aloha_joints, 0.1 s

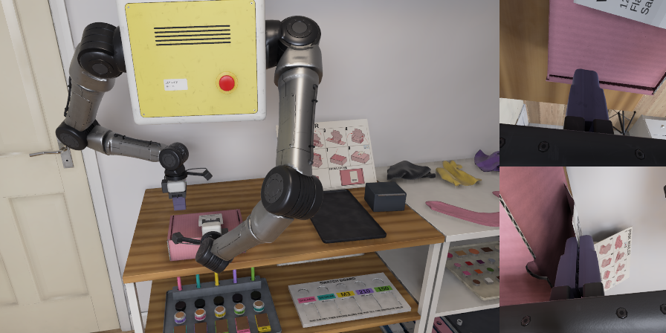R joints -45 -4 -35 80 21 56 -129, 90 17 102, 99 11 -5, 5 1 100, 0. L joints 41 36 -112 128 27 -81 22, 170 124 132, -1 0 -100, -99 -12 1, 0. Torso joints 650. Base. Camera -875 -98 677, 93 -1 -37, -2 -100 -3
[0.721, 0.634, -1.952, 2.232, 0.474, -1.421, 0.382, 0.00, -0.792, -0.066, -0.617, 1.393, 0.370, 0.974, -2.259, 0.00, 0.650, 0.000, 0.000, 0.000]

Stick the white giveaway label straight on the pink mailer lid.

[0.700, 0.505, -1.914, 2.159, 0.503, -1.473, 0.403, 0.00, -0.780, -0.072, -0.610, 1.368, 0.374, 0.973, -2.252, 0.00, 0.650, 0.000, 0.000, 0.000]
